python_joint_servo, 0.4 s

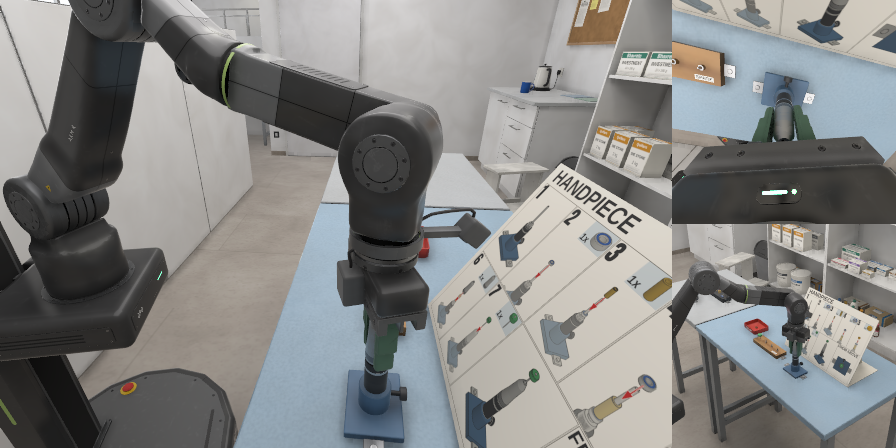R joints 31 51 53 0 76 -35, 575 -389 953, 0 0 -100, 6 -100 0, 27. Torso joints 425. Camera 486 -665 1254, 13 88 -45, 99 -15 0
arm.servo_j([0.545, 0.891, 0.928, 0.001, 1.318, -0.610])
arm.gripper.move(0.027)
torso.move(0.425)

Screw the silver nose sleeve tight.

arm.servo_j([0.542, 0.893, 0.926, 0.000, 1.323, 0.303])
arm.gripper.move(0.000)
